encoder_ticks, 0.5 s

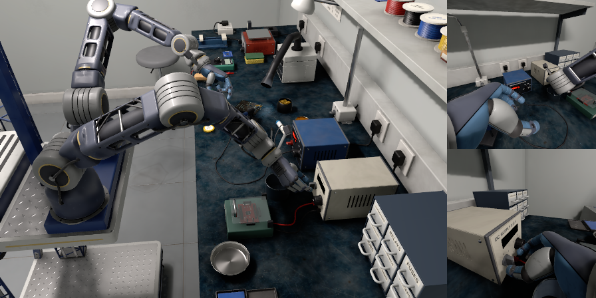R joints 10 56 33 94 69 -67 15, 856 -133 66, 76 -1 -65, 0 -100 1, 14, tips 13 20 105, 13 58 106, 5 37 62, -8 34 55. L joints 89 59 93 126 -41 21 33, 627 150 212, -1 -71 -70, -100 1 0, 27, tips 12 -12 105, 13 -66 105, 5 -36 62, -9 -33 55. Torso joints 539. Camera 570 -877 809, 5 78 -62, 100 -8 -3
2163,2684,2424,3123,2834,1289,2220,14,13,20,105,13,58,106,5,37,62,-8,34,55,3056,2724,3106,3481,1586,2285,2419,27,12,-12,105,13,-66,105,5,-36,62,-9,-33,55,539

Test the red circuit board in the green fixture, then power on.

2156,2702,2418,3097,2830,1294,2214,14,13,20,105,13,58,106,5,37,63,-8,34,56,3056,2724,3105,3481,1586,2285,2419,27,12,-12,105,12,-66,105,5,-36,62,-9,-34,55,539
